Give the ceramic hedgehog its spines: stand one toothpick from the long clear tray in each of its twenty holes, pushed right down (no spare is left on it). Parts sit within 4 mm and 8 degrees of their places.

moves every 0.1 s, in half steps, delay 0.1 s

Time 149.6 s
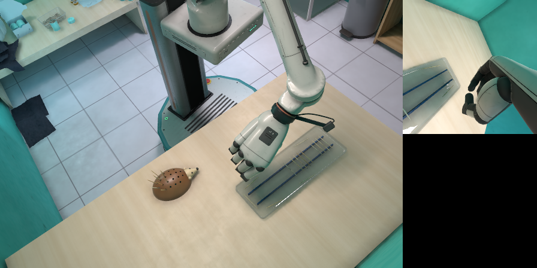C556 R515722365471594516443496418000t524552655i526581657m509562605r486557594l470555584e513599460

R563520516486518467500
R561522517488516468500
R559526516488516468500
R557530515487516470500
R549534514488514473500
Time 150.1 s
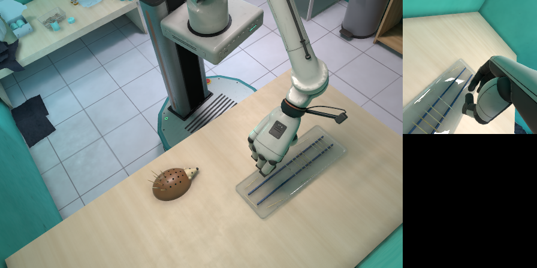C556 R534729368501600506430505429000t524552655i526581657m509562605r486557594l470555584e515597463

R539534511492510479500
R519522507496506489500
hold
hold
hold
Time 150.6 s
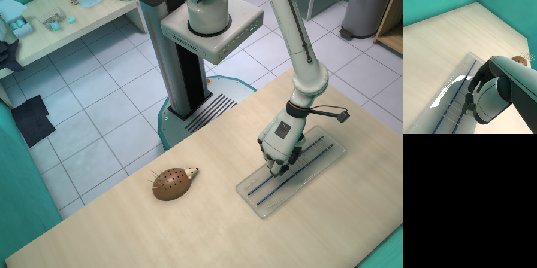C556 R544736369516599498425511435000t524552655i526581657m509562605r486557594l470555584e517599463

hold
R499498502
R499502502
R499510502
R497516503
R497516503
